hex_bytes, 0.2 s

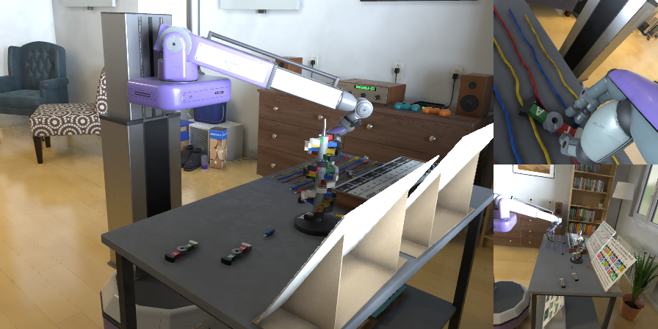R 322 493 1613, -2 99 -10, -98 0 18, 22, tips 15 28 122, 24 66 123, 7 65 123, -8 31 78, -18 32 70. Base. Camera 525, 1 31 95, 100 -3 0

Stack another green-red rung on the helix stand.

7EC7FA87C800800800DA680282680D8007CE8018007C2800800800800800800800800800800
